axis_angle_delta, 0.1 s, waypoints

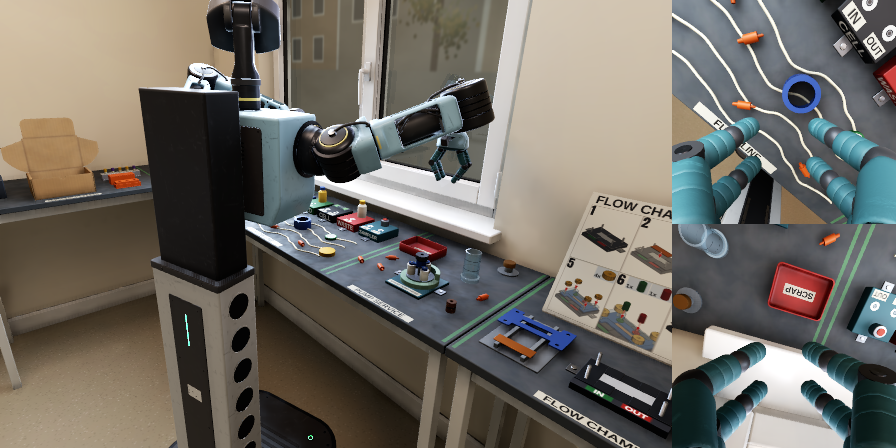R 519 -338 235, 0 1 -100, 0 100 1, 28, tips 19 -22 131, 19 22 130, -19 22 130, -19 -22 131. L 402 137 149, 0 1 -100, 49 -87 -1, 38, tips 19 27 131, 19 -28 131, -19 -27 131, -19 28 131. Base. Camera -637 -664 505, 80 49 -35, 53 -85 3

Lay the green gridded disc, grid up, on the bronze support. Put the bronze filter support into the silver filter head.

right position: -0.7 -4.2 -2.1; rotation: -0.97 0.16 -0.16 0.4; gripper: 3.0; thumb: 0.0 0.0 0.1; index: 0.0 0.1 0.1; middle: 0.0 0.1 0.1; ring: 0.0 -0.1 0.1
left position: 0.0 -3.8 -2.6; rotation: -0.12 -0.08 0.99 4.0; gripper: 3.7; thumb: 0.0 0.1 0.0; index: 0.0 -0.1 0.1; middle: 0.0 -0.1 0.1; ring: 0.0 0.0 0.1
base: 0.0 0.0 0.0
